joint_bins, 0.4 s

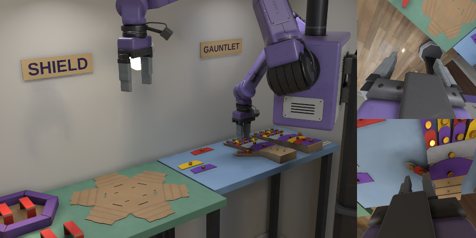R joints 127 58 7 117 -83 -44 86, 374 -366 88, 0 -1 -100, -47 -88 1, 30. L joints 161 -15 -35 102 49 -86 -14, 445 382 467, 0 0 -100, 0 -100 0, 94. Torso joints 836. Base. Camera -135 1314 687, 42 -86 -28, -90 -44 -2

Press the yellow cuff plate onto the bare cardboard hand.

92 79 175 92 166 121 137 80 129 127 128 128 128 127 129 255 127 128 128 128
